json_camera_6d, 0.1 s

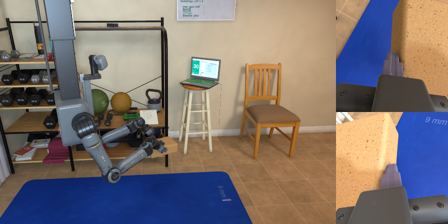R -21 289 1964, 47 39 79, 63 48 -61, 0. L -101 230 2100, 56 74 36, 36 17 -92, 0. Base. Camera 1462, 0 -93 -37
{"right": {"position": [-0.021, 0.289, 1.964], "rotation": [0.617, -0.786, 0.022, 0.633, 0.480, -0.608], "gripper": 0.000}, "left": {"position": [-0.101, 0.230, 2.100], "rotation": [0.743, -0.647, 0.168, 0.359, 0.174, -0.917], "gripper": 0.000}, "base": [0.000, 0.000, 0.000]}

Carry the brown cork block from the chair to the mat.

{"right": {"position": [-0.061, 0.324, 1.975], "rotation": [0.607, -0.795, 0.021, 0.658, 0.487, -0.574], "gripper": 0.000}, "left": {"position": [-0.124, 0.276, 2.090], "rotation": [0.749, -0.645, 0.153, 0.333, 0.167, -0.928], "gripper": 0.001}, "base": [0.000, 0.000, 0.000]}
